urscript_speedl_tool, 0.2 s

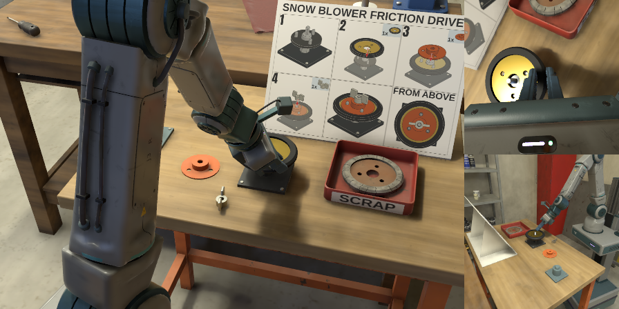R 74 640 817, 49 79 36, 30 24 -92, 15. Camera 718, -1 60 80, 100 2 0

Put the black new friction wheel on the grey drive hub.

speedl(in_tool([-0.013, 0.006, 0.017, 0.00, 0.00, 0.00]), a=5)
rq_move(254)
